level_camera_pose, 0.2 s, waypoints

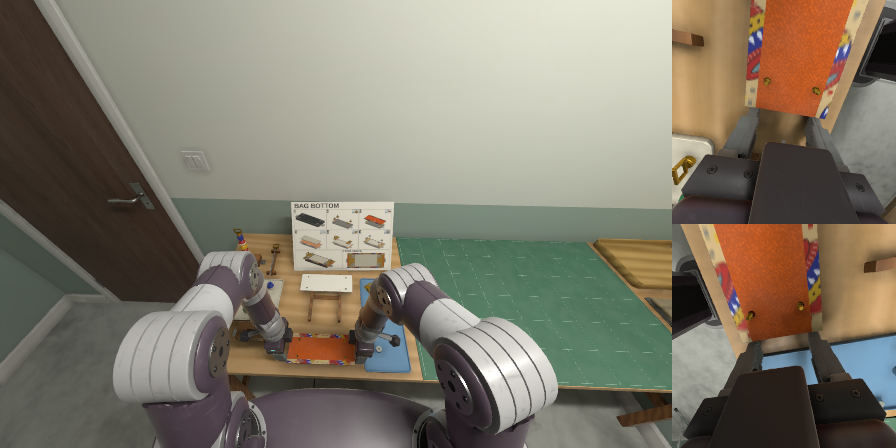R 77 864 303, -9 100 0, 3 0 100, 60. L -172 863 310, 10 100 0, -3 0 -100, 60. Base. Camera 887, 0 69 72, 100 0 0
R519716326491600500503500600060 L457716328510600500497500400060 B500500500

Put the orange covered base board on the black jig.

R519716326490600500503500600060 L458716328511599500497500400060
